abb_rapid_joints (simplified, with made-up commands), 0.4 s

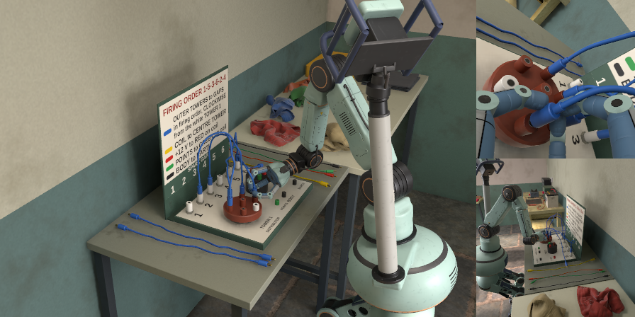R joints 27 26 136 95 76 -98, 396 45 112, 53 79 -30, 84 -45 30, 9, tips 0 -17 133, 6 7 132, -8 8 131. Torso joints 193. Base. Camera -289 1432 1048, 41 -78 -47, -88 -47 0
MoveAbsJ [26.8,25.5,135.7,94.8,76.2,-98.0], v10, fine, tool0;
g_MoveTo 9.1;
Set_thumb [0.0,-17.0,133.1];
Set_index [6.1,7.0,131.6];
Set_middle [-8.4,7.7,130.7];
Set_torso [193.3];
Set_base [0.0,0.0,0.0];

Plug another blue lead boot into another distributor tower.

MoveAbsJ [26.2,22.4,136.1,93.7,71.7,-95.1], v40, fine, tool0;
g_MoveTo 24.2;
Set_thumb [0.0,-22.2,132.5];
Set_index [18.3,10.5,132.0];
Set_middle [-18.6,11.2,132.0];
